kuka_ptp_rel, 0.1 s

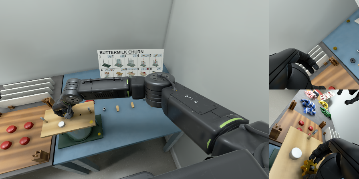R joints 67 -4 -89 73 61 -49 12, 465 217 209, -1 2 -100, 37 93 1, 28, tips 13 18 104, 20 59 105, 5 59 105, -9 36 47, -18 35 43. L joints 93 84 -97 101 80 -53 22, 510 435 332, -5 -4 -100, -100 1 5, 35, tips 13 -15 105, 20 -63 105, 6 -63 105, -8 -34 55, -18 -33 50. Torso joints 855. Base. Camera 127 -16 739, 60 -16 -79, -25 -97 0

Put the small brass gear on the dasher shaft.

R: PTP_REL {A1 -0.07, A2 0.03, A3 0.01, A4 -0.02, A5 -0.03, A6 0.04, A7 -0.06}
R: GRIP(13.5)
L: GRIP(35.3)
